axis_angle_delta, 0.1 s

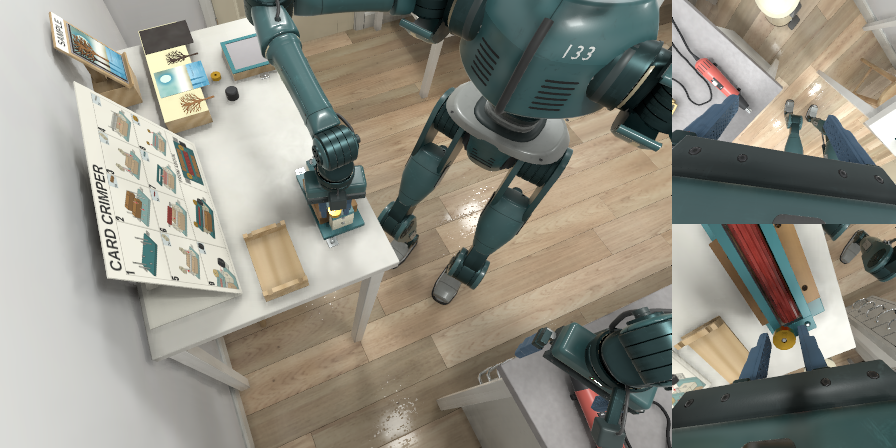R 428 -170 86, 0 0 -100, -71 70 0, 35. L 498 299 202, 0 0 -100, 0 -100 0, 110. Base. Camera 761 78 832, -37 -27 -89, -61 79 1

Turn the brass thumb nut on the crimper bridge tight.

right position: 0.0 0.0 0.0; rotation: 0.00 0.00 1.00 6.5
left position: 0.0 0.0 0.1
